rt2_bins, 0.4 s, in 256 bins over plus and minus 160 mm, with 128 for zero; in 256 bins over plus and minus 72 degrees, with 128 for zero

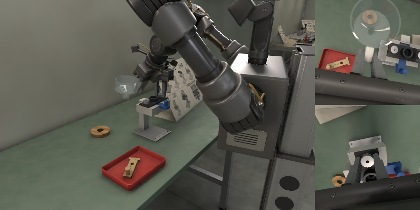R 444 -78 189, 0 0 -100, -98 21 0, 27. L 448 131 277, 53 -13 -84, -24 -97 0, 15. Camera 40 915 570, 36 -85 -38, -92 -39 0

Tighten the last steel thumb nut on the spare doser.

0 128 128 128 128 128 63 158 128 128 128 128 128 128 255
